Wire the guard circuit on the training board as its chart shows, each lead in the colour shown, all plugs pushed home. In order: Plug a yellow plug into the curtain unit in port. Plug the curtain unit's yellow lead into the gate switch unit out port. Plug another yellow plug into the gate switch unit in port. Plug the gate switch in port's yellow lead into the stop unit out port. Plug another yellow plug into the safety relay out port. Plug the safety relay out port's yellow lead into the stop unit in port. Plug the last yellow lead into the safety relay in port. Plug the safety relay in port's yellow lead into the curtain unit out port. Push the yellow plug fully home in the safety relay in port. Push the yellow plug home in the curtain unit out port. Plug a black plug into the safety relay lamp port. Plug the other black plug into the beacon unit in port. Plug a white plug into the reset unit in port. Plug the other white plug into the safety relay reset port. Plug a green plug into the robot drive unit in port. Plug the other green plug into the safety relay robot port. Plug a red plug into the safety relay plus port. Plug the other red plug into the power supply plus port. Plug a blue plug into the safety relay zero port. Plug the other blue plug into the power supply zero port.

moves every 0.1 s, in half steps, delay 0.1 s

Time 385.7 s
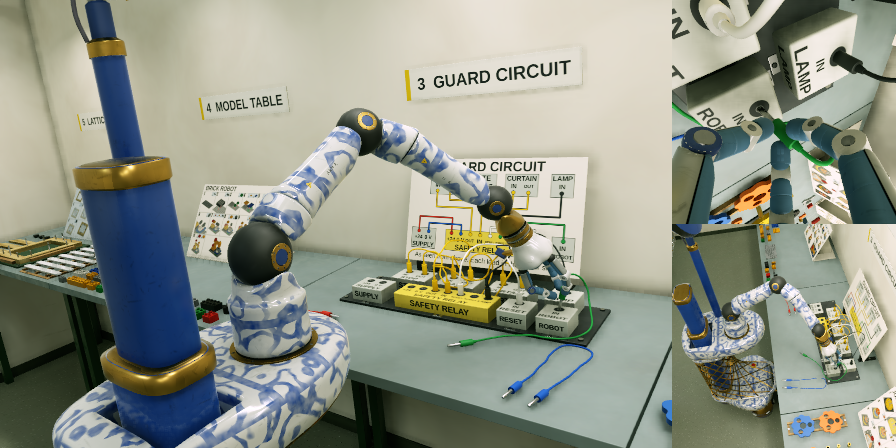C514 R609616539554584504584446506014t500481646i512504646m487504647e508519531

R490502498
hold
R498500500
hold
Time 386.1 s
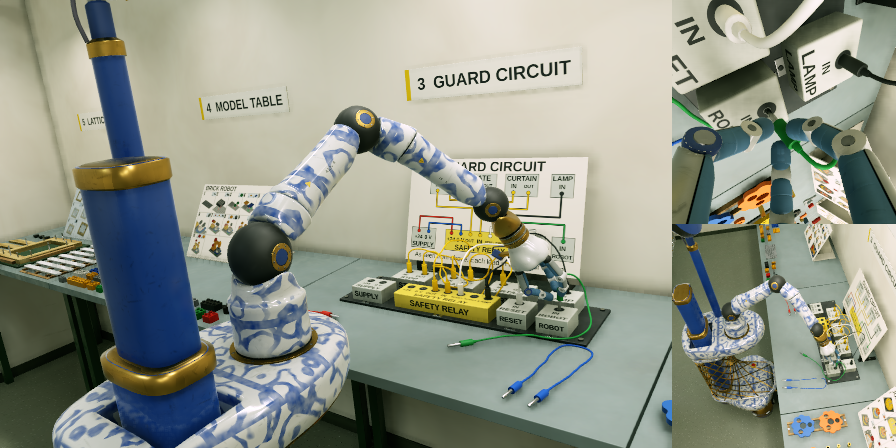C514 R608617538554584504584446506014t500481646i511504646m487504647e507518531

hold
Rt500499501i494499498m505499498
R500500500t500499500i498500499m502500499
Ri501500500m499500500
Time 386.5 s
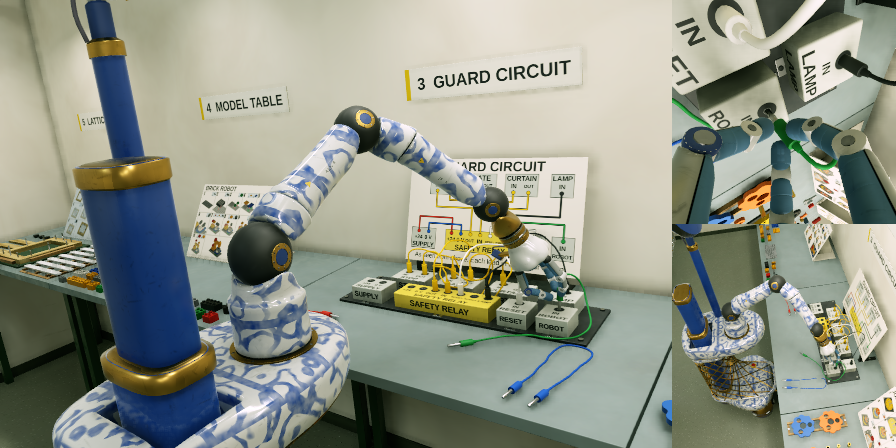C514 R607617538554584504584446506014t500481646i512504647m487504647e507518531

Rt500499500i501501500m499501500
Rt500498500i502501500m499501500
R500500500t500499500m499501500
Rt500501500
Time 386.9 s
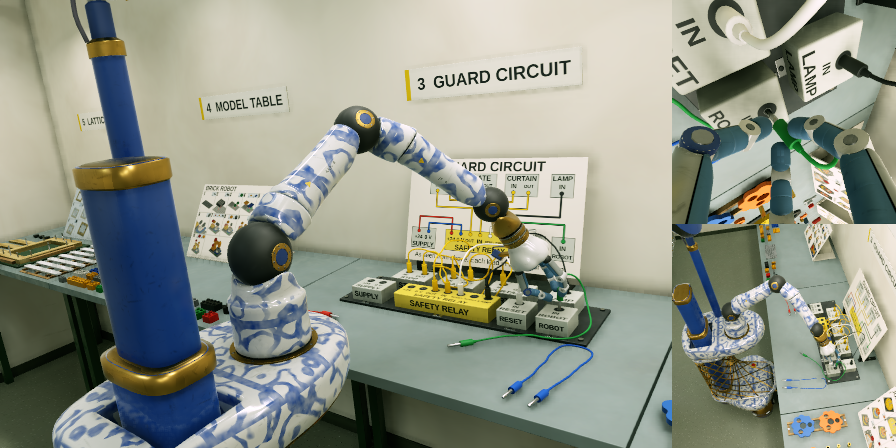C514 R607617538554584504584446506018t500479646i514505647m486505647e507518531

Rt500503500
R500500500t500502500i503503500m497503500
Rm498504500
Ri502503500
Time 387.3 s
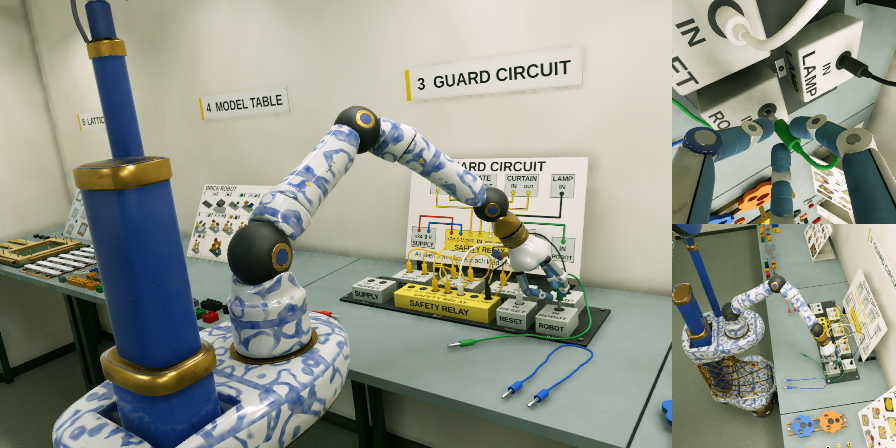C514 R607617538554584504584446506019t500481646i515507647m484506647e507518531

R500498500i501502500
R500496500498500502500
R504488502499500514500i500501500
R506482502499500528500
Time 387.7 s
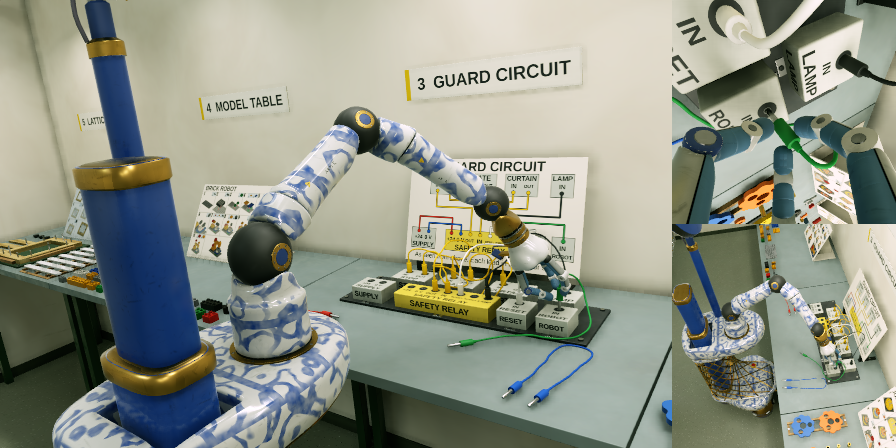C514 R607616538552585504585448507022t500481646i517509647m483509647e507518532

R508484500498500534500
R510486500498500534500
R510488502498500534500
R510490500498500532500
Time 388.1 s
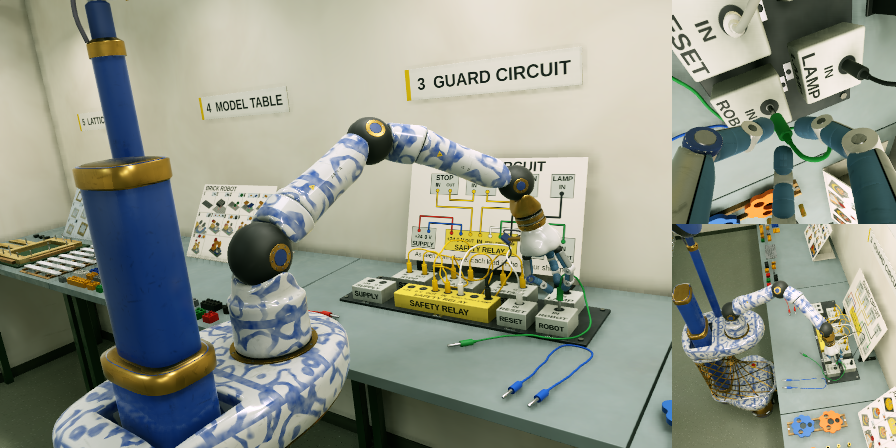C514 R609613539530595502595470507022t500481646i516509647m483509647e513524531

R506496500499500522500
hold
hold
hold
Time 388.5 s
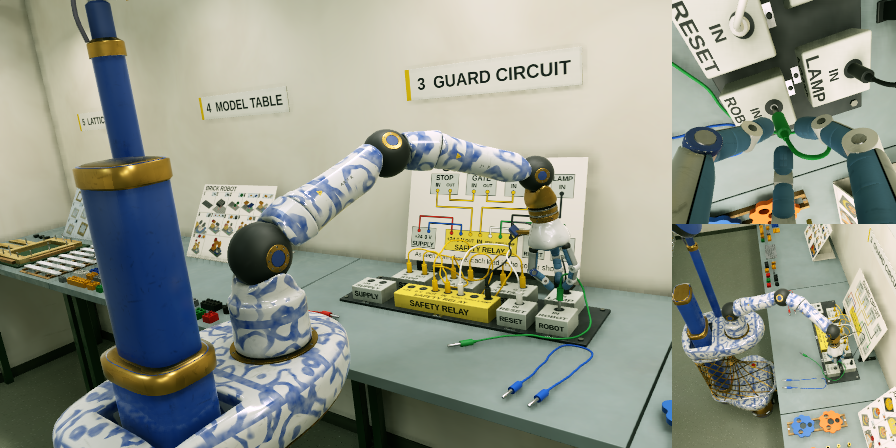C514 R609612539517598501598483508022t500481646i516509647m483509647e520531527

R498498498t500502500i498499500m504499499
R494498496t500504500i496498500m506497499
Ri496497500
Rt500504500i495497500m504498500
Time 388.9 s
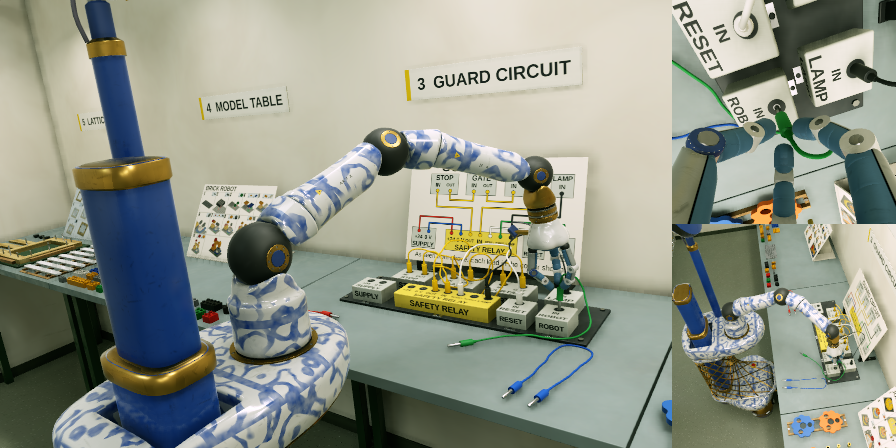C514 R608612538517598501598483508016t500484646i514508647m487507646e520530527

R498500500t500504500i496498500m503498500
R496500498t500502499i497498498m503498498
R496504496t500508497i489494494m511494494
R496510498t500501500i498499499m502499499
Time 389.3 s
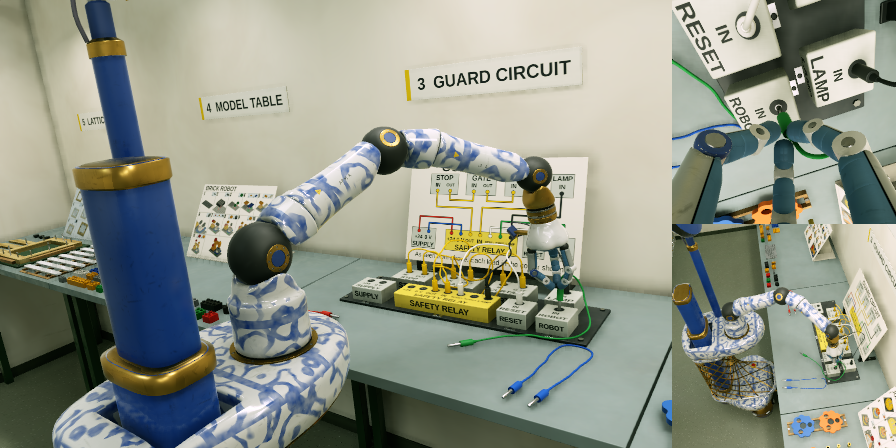C514 R608612538517598501598482508003t500489645i508504645m493504644e519529527

R498516500t500505498i493496497m506497497
R498520500t500505498i494496497m506497497
R500528500t500501500i501500501m499500501
R500534500t500499500m498501501
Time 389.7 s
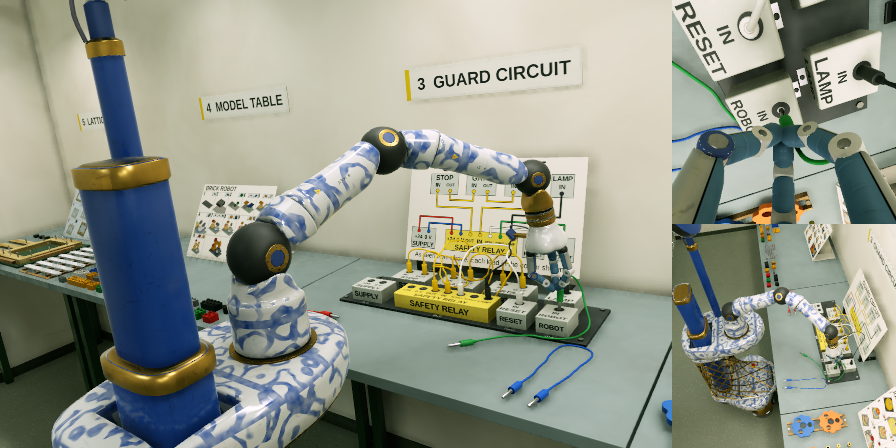C514 R607614538518598502598482508000t500490645i505502643m495502643e519529527

R500538500i502501502
R502534500t500501500i502502502m498502502
Rt500506497i498500499m503500499
R504518500t500511495i492496496m509497496
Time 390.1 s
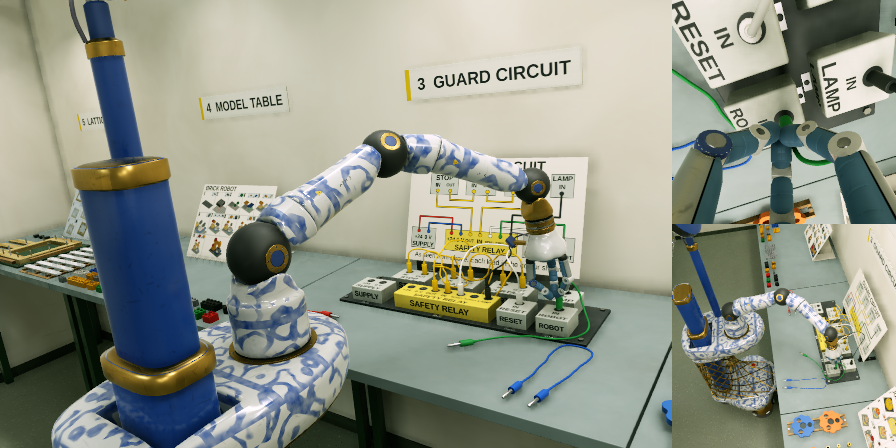C514 R607618538518598501598482508000t500489646i505501643m494501642e520531527

R502512500t500512494i489495494m511496494
Rt500511494m511496494
Ri490496495m510496495
R502508500t500505497i496499498m505500498
R502504500t500495499i507506502m494506502
R502502500t500488501i514510504m486511504
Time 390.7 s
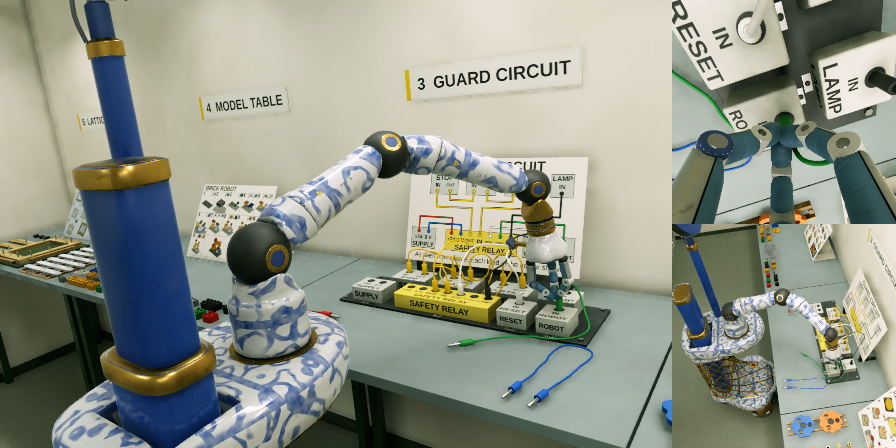C514 R607619538517598501598482508000t500489645i505501642m495501642e520531527

R504500500t500488502i516511505m485511505
R504498500i515511505m486512505
R500490500i506504502m494505502
R494464498500500504500i501501500m499501500e494488500
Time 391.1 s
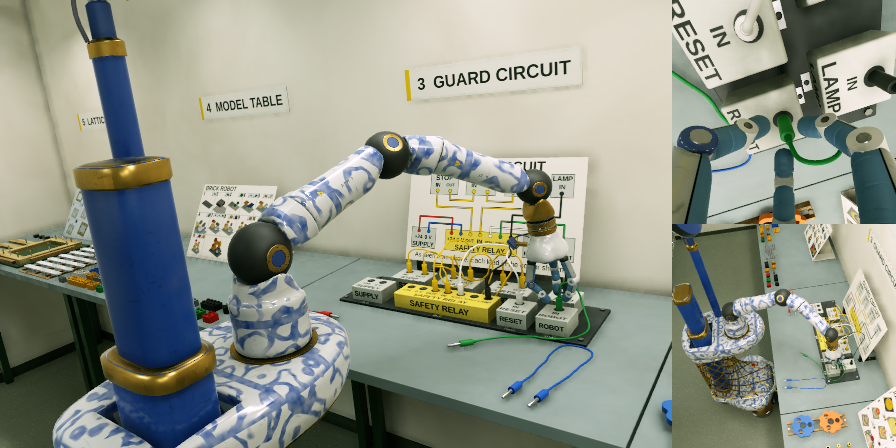C514 R607618538517598501598483508032t500477647i521513647m479513647e520531527

R488444499498498510500
R478448499499498518500i499499500m501499500
R470462495499500526500i499499500
R462480494498500532500
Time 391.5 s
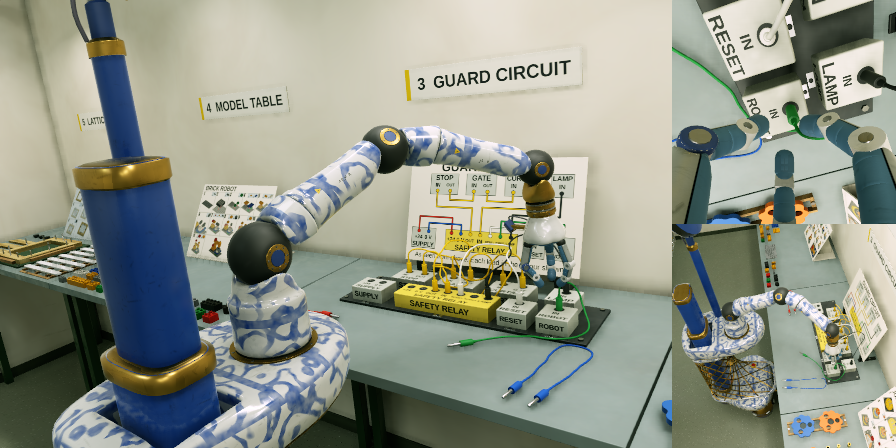C514 R602608537505600501599495509031t500477647i520512647m480512647e521529525

R456494492496498536500
R447508491496498538500
R441522491498498538500
R439532491498498538500
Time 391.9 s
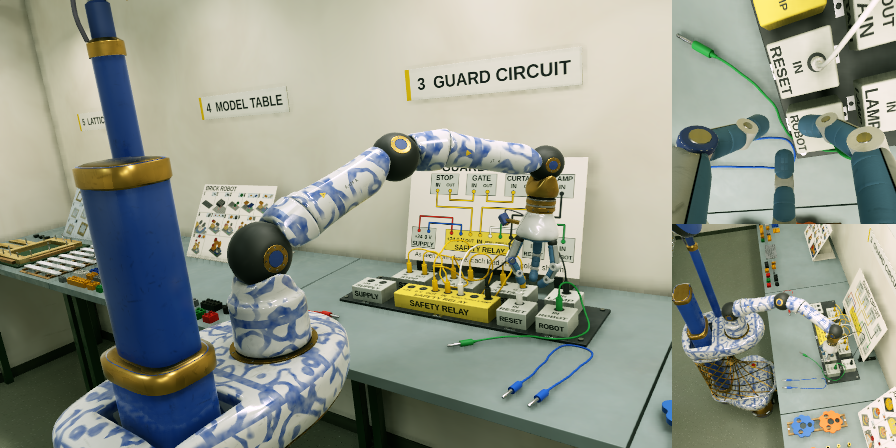C514 R591609535479598498597521510030t500477647i520511647m480512647e525534522

R435538489496498538500
R435540489496498538500
R433542489496500538500
R435544489496500536500
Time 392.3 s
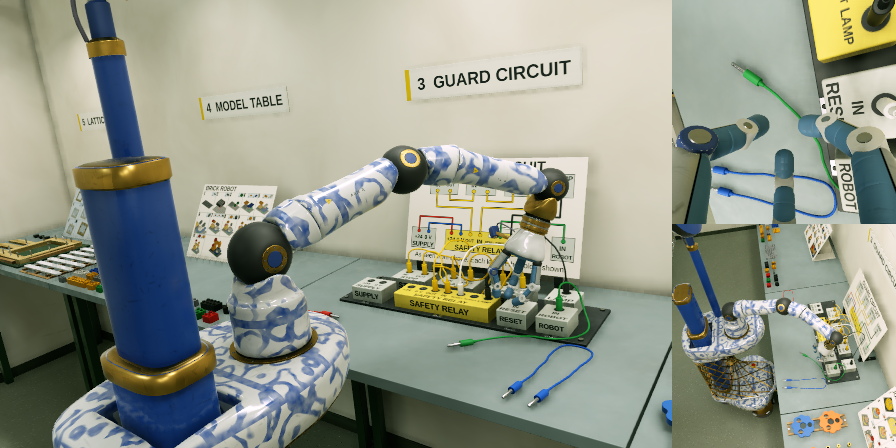C514 R578616533457590495589544510030t500477647i520511647m480512647e528539521

R439546489498498534500
R443548489498498532500
R449546490497500528500
R468528496497500518500
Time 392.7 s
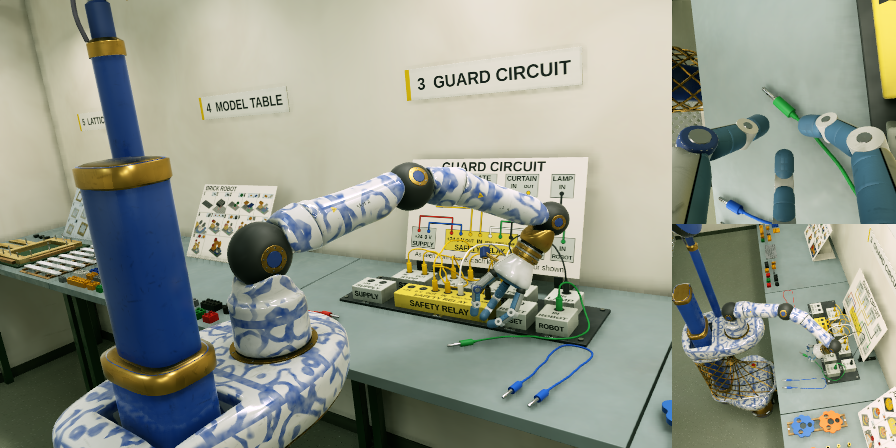C514 R564627531435575492575566509030t500477647i520511647m480512647e530550521

R488510499
hold
hold
R486514499
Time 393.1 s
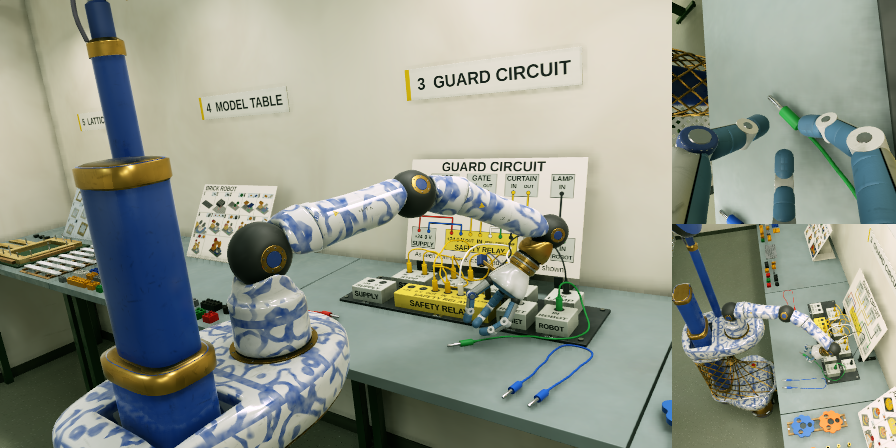C514 R562628530432573491573568509030t500477647i520511647m480512647e531552521

R472528497500498500500e481490523
R476530497e485500521
R488526499
R496522498
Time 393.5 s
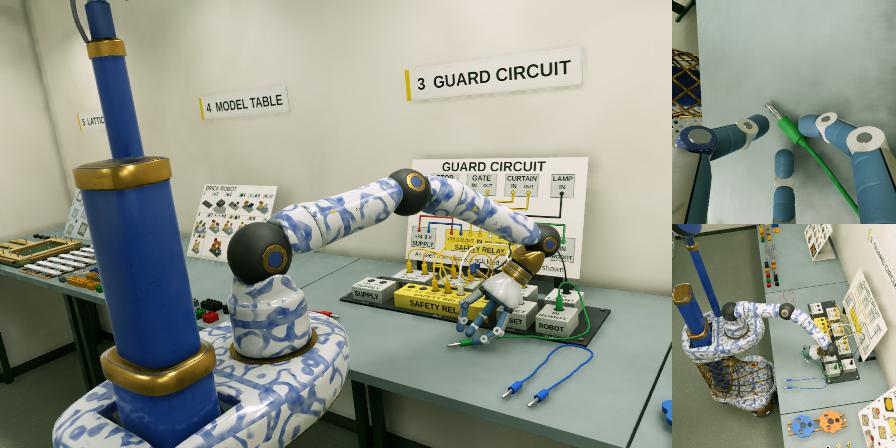C514 R558633530432573491572568509030t500477647i520511647m480512647e528551524

R498516500
R498508500
R498506500
Ri501503501
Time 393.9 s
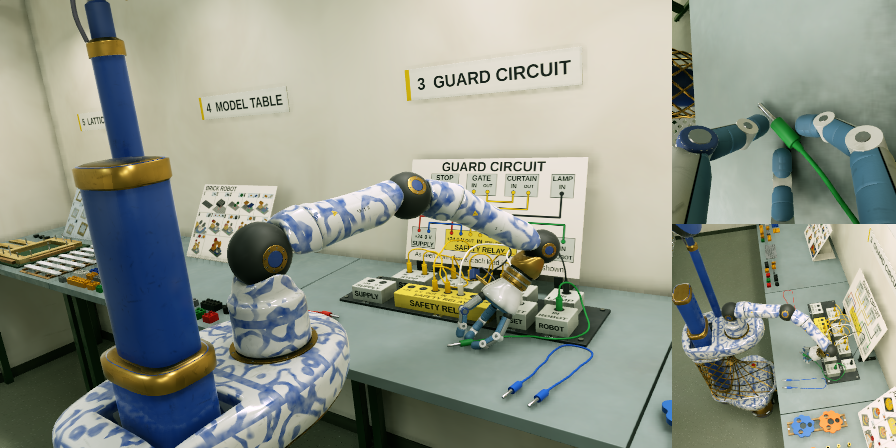C514 R557636530432573491572568510027t500477647i519509646m481509646e529553524

Ri501504501m499504501
Rt500504500i498502501m502502501
Rt500506500i496500501m504500501
R498506498t500506500
Rt500506500i496500501m504500501
Rt500506500i496500501m504500501
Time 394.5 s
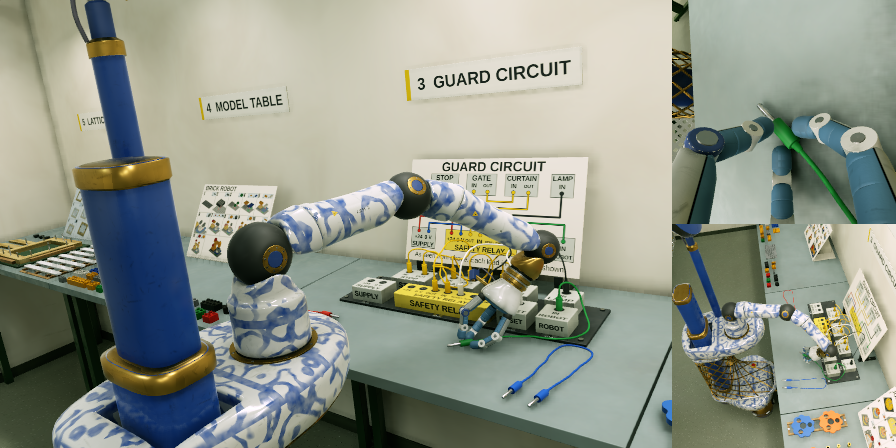C514 R557636530432573491572568510019t500482647i516507646m484507646e529553524

Rt500506500i496500501m504500501
Rt500506499i500502500m500502500
Rt500503498i496501498m504501498
Rt500506496i492498496m508498496
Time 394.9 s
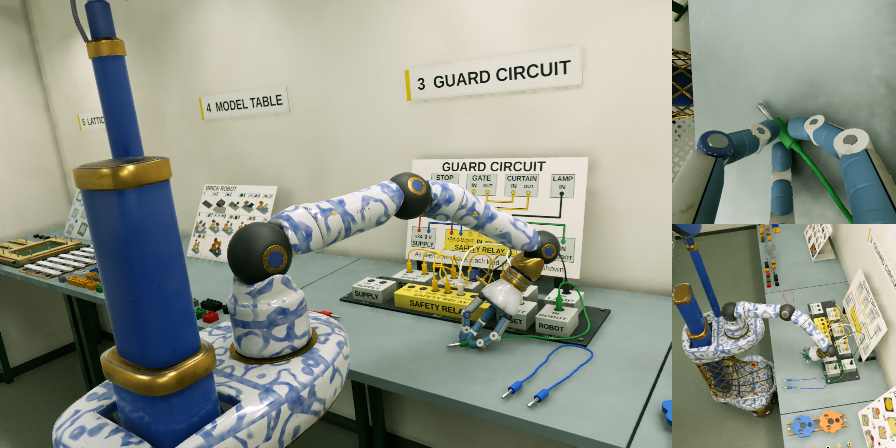C514 R557636530432573491572568510012t500488648i513505646m486505646e529553524

Rt500505497
Rm509497496
Rt500506497i491497496m509497496
Ri490496495m510496495
Rt500508496i489496495m511496495
hold
Rt500497500
Ri493498497m507498497
hold
Rt500496500
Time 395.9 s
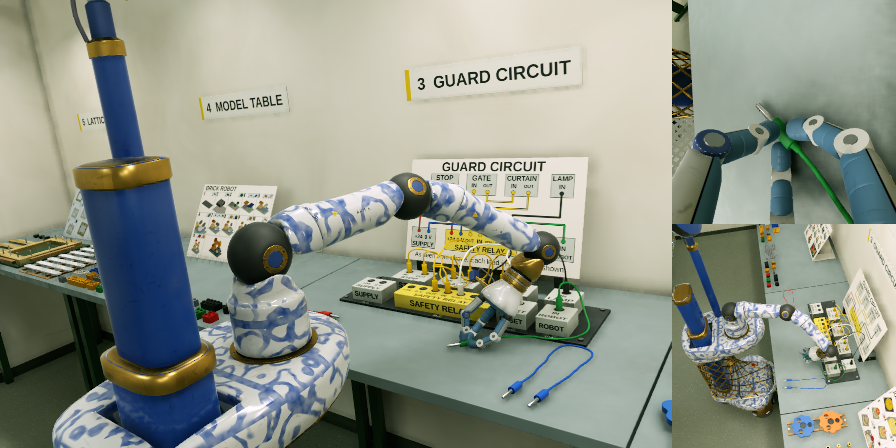C514 R557637530432573491572568509011t500486646i512504646m487504646e529553524

hold
Rt500496500
hold
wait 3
R500486502502498496500
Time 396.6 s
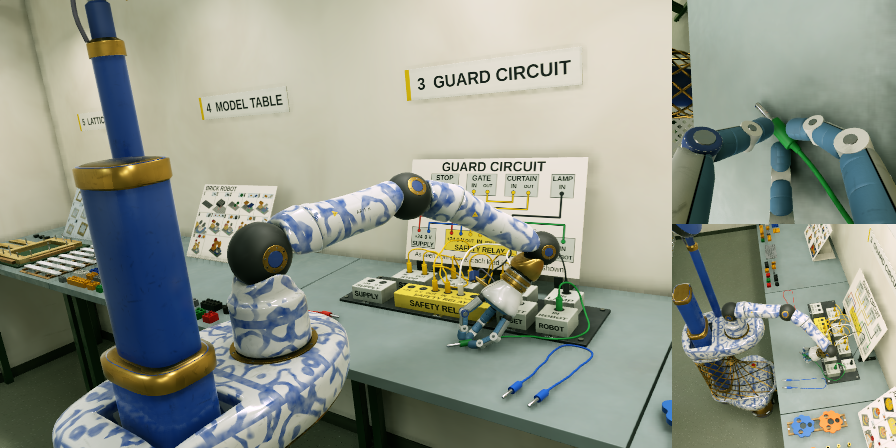C514 R557637530432573491572568510014t500481646i512504646m487504646e529553524

R502470506502496492500
R503456512501492486500
R505448518503488482500
R505442526505484476500
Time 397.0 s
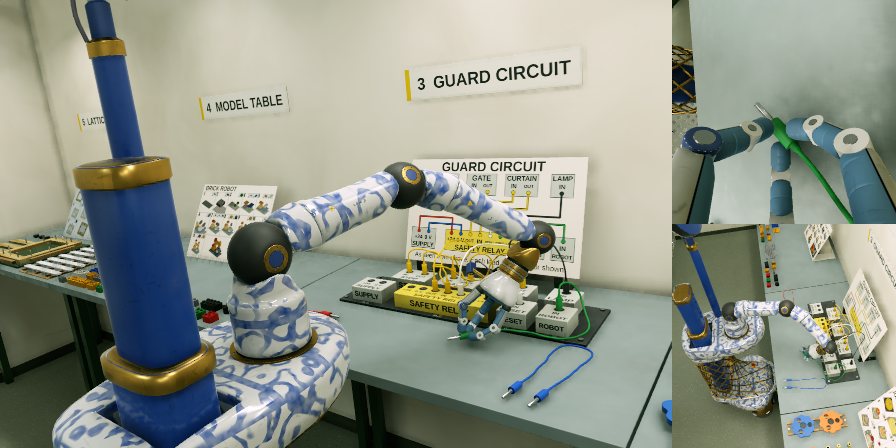C514 R558631531437577490576564513014t500481646i512504646m487504646e526546527

R508442532507482470500
R510444538508480468500
R510446540508480468500
R510448542510480467500e439438517
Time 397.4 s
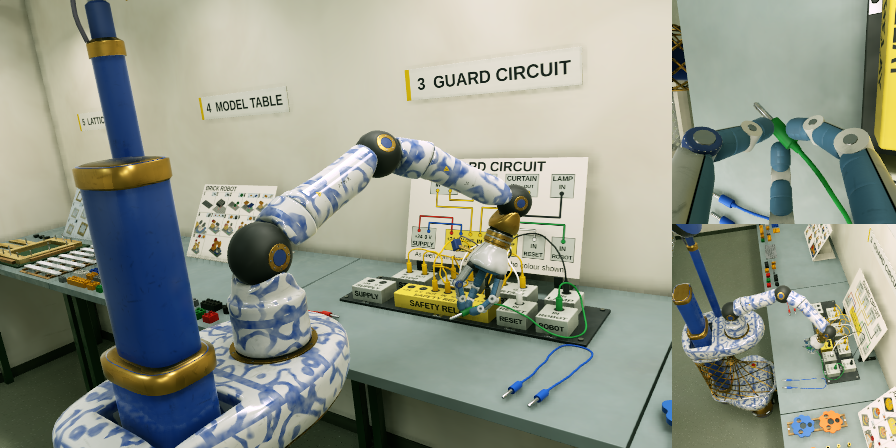C514 R560619538457589487585545526014t500481646i512504646m487504646e515529532

R512448541513480469500e440444511
R512450541513482469500
R512454541513482469500
R510464544515482469500
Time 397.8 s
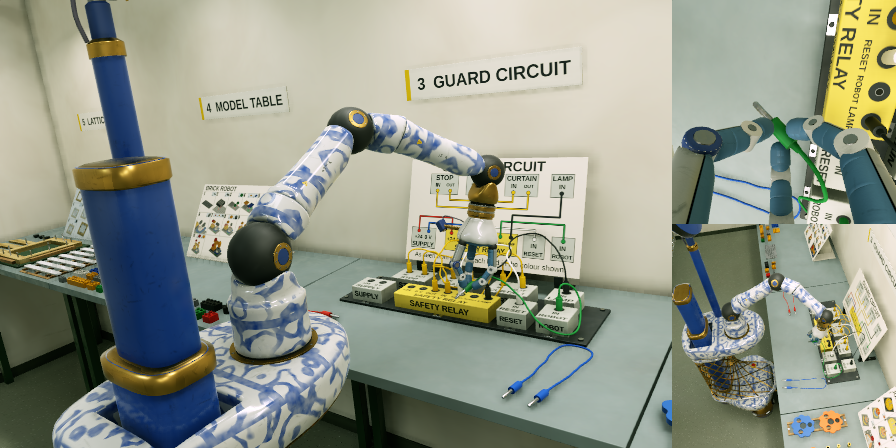C514 R563607548484598492588518544014t500481646i512504646m487504646e500514534

R512472543517484469500
R512482545518486467500
R512492547520486467500
R514500547521488469500
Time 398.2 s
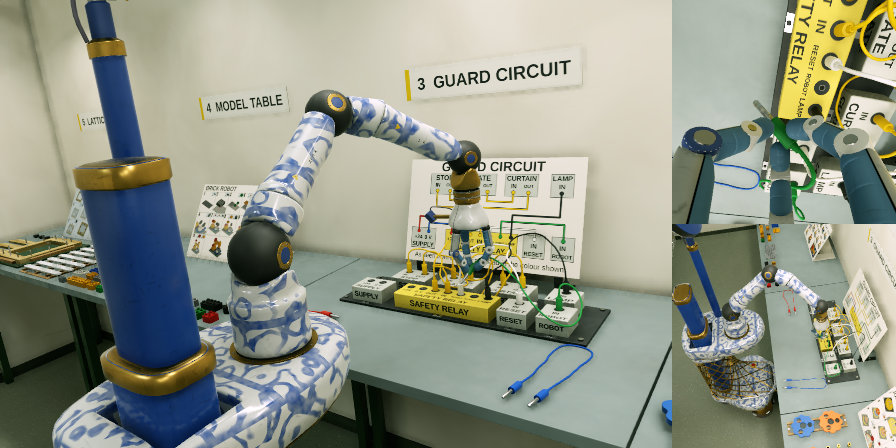C514 R566602557505600503584495553014t500481646i512504646m487503646e493507533

R514506545521490471500
R512512541521490473500
R510522536519490475500
R507536524515492481500
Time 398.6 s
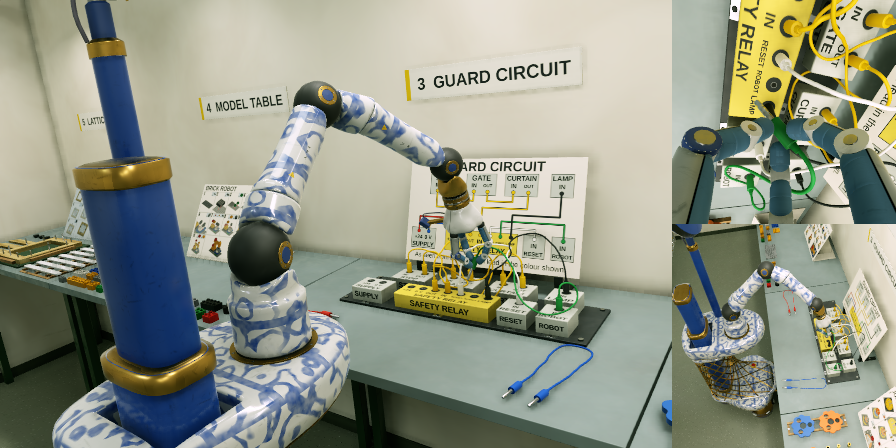C514 R570604569527594521574466558014t500481646i512504646m487503646e489503530

R503544514509496488500
R500530506506498494500
hold
hold
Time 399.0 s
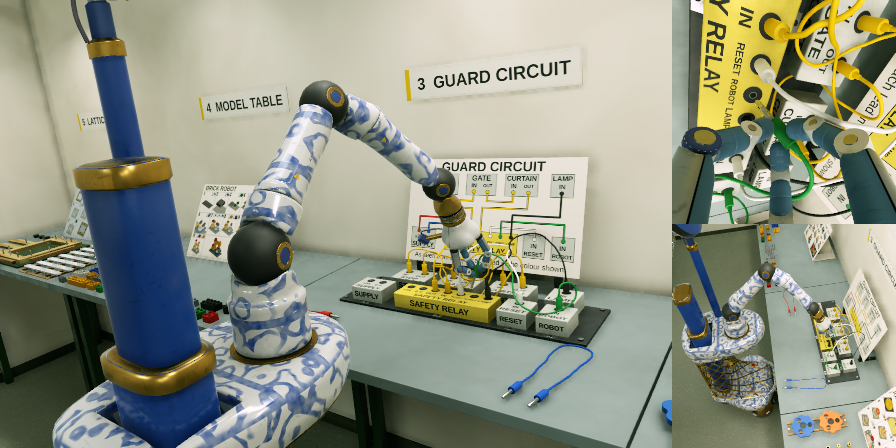C514 R571611572534590527570457557014t500481646i512504646m487503646e492503529

hold
R504512498
R506522496
R504520496
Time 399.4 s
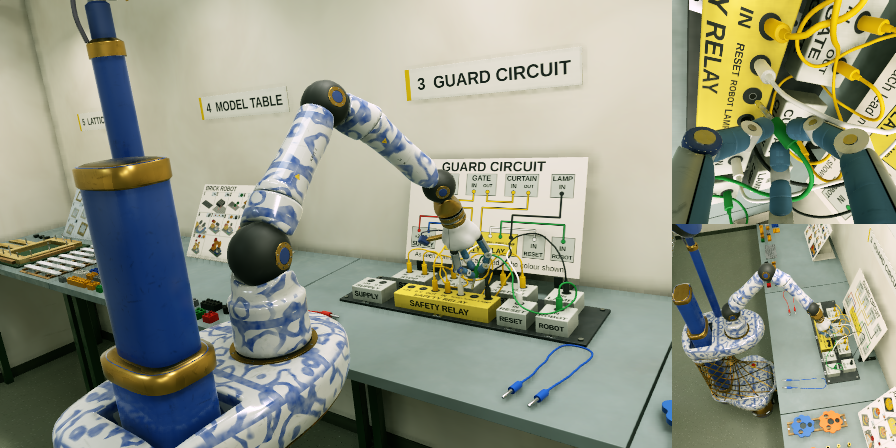C514 R572612571534590528570456557014t500481646i512504646m487503646e494504529

R502514498
R500510500
R498508500
R496504498
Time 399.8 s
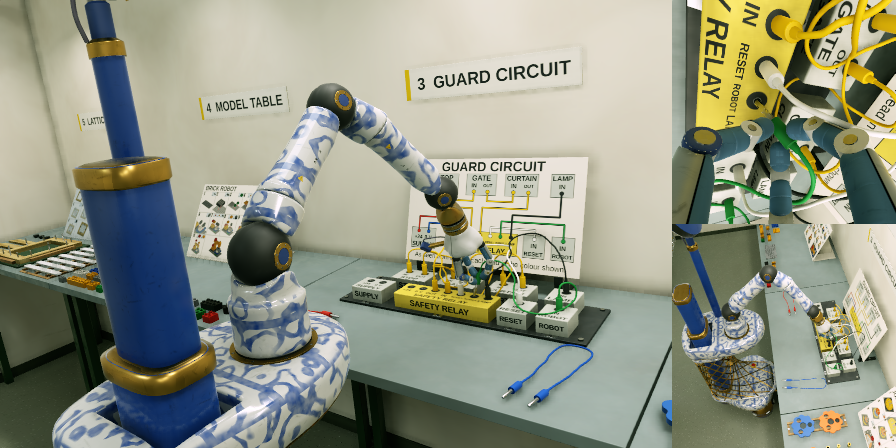C514 R572615571534590528569456557014t500481646i512504646m487503646e496505529

R494500496
R492500494
R490500494
R492500494
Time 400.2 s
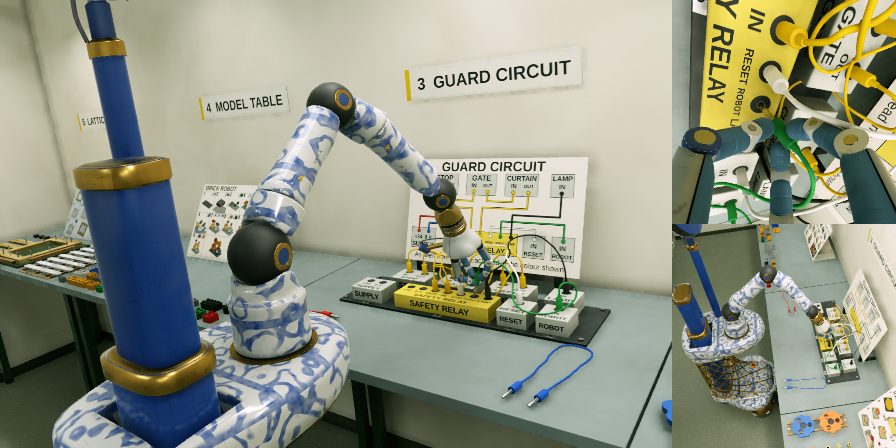C514 R571616570534590528569456557014t500481646i512504646m487504646e495505528

R490500494
R490502494
R492502496
R494502496
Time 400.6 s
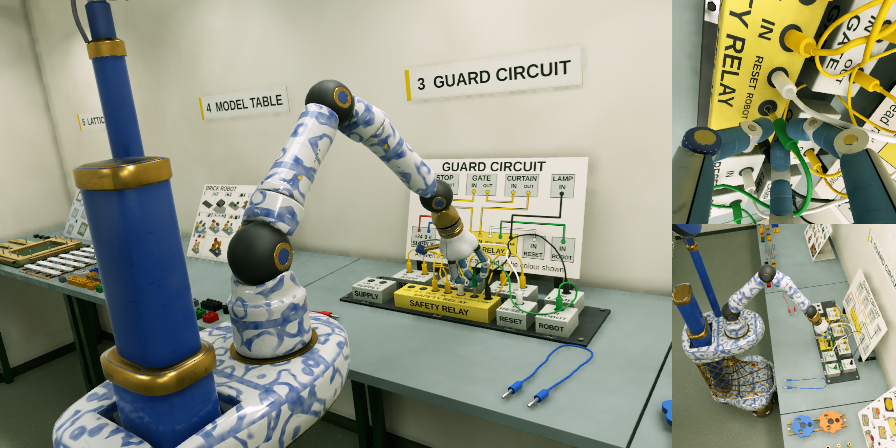C514 R569616569534590528569456557014t500481646i512504646m487504646e495503527

hold
hold
hold
Rt500500501i505506501m496507501
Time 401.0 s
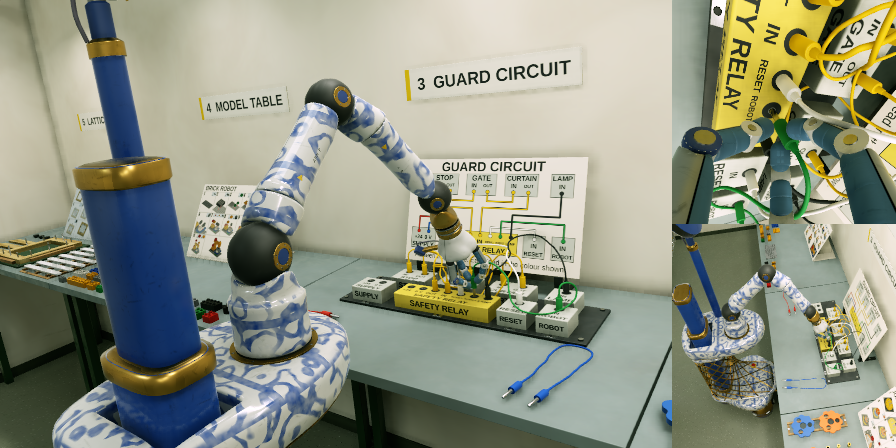C514 R568616569534590528569456557014t500481646i512504646m487504646e495503526

R500500500i506507501m495508501
Ri506507501m495508501
Ri503503501m498503501
Ri500500501m500499500
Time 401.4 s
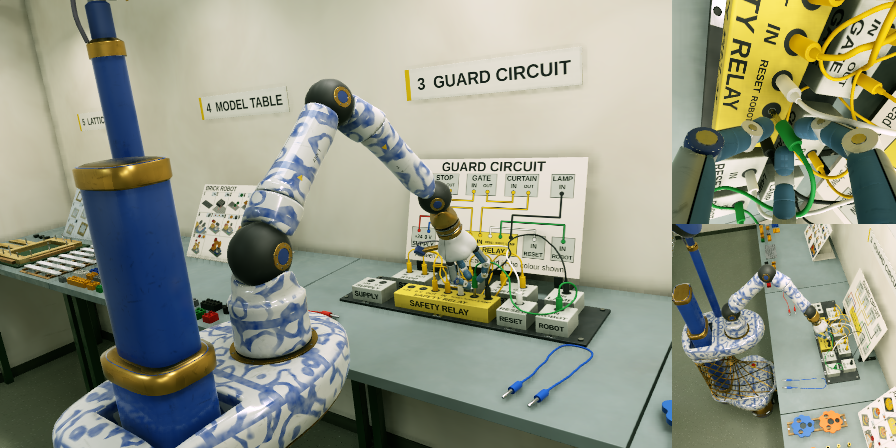C514 R568616569534590528569456557023t500481647i517510646m483511646e495503527

R500498500i499499500
R502492502496500506500e485508521
R504482504487500517500
R504478506479500525500i500499500
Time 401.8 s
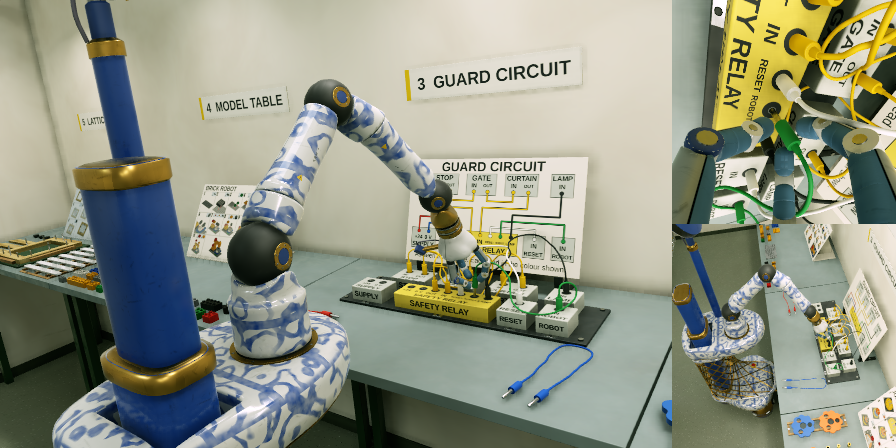C514 R568616569532591527570458558023t500481647i517510647m483510647e494504528

R506482504475500527500
R504488502481500523500
R502494500490500510500
hold
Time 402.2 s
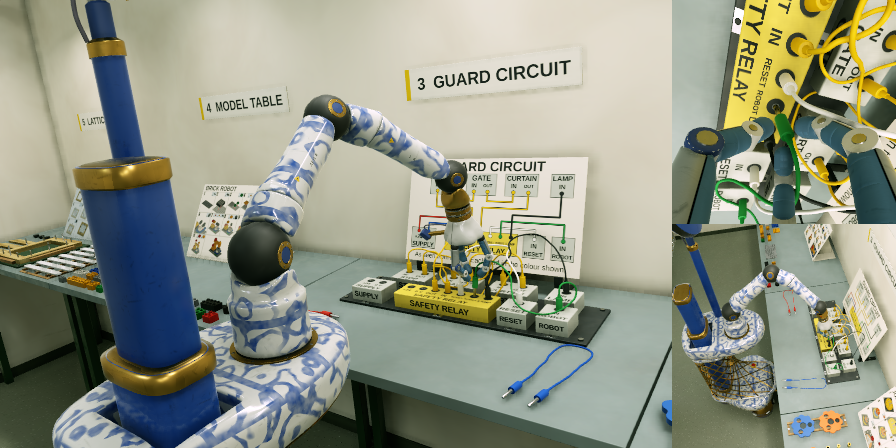C514 R568612569514598513576481563023t500481647i517510647m483510647e493511536

R500500500
hold
hold
hold
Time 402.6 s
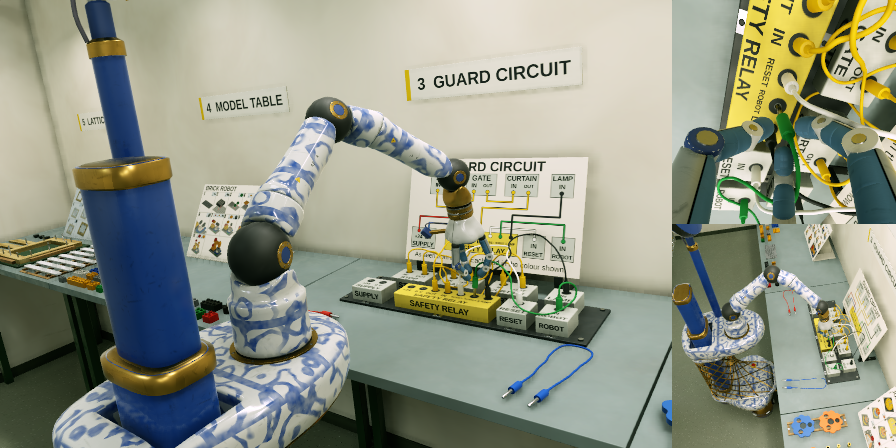C514 R568612569514598511576482563023t500481647i517510647m483510647e493512537

R506500502t500503500i497499500m502499500
R512500505t500506500i495497500m504498500
R510500504t500506500m504498500
R504500502500502500500t500505500i495497500m504498500
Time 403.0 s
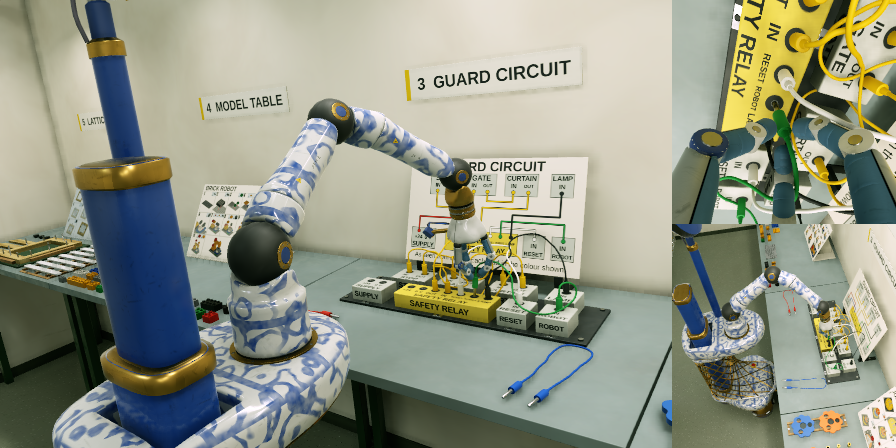C514 R570612570514598511576482563014t500486647i513508647m486508647e494513537

R498498500m504498500
R496500498500500500500t500503498i496498498m503498498
R496500498t500507497i492495496m507496496
R496500498t500499500i499500500m502499500
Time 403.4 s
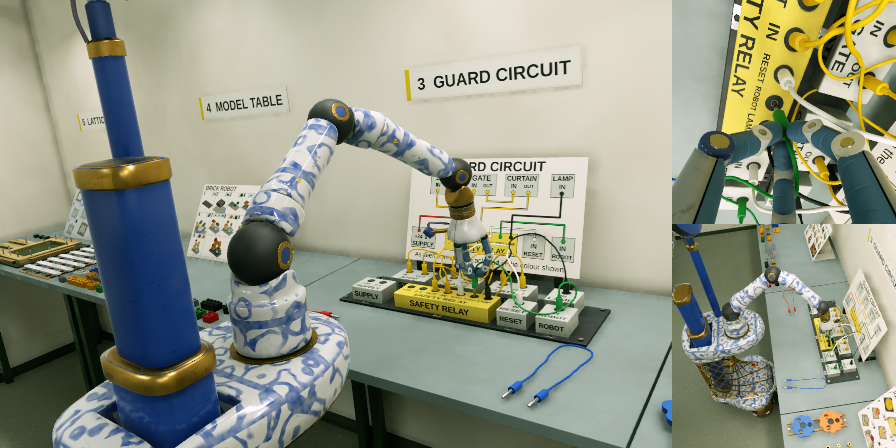C514 R570612570514598511576482562004t500491645i509505646m490505645e494513537

R494500498t500498501i501501501
R494500496m501501502
R494504496
R492510496
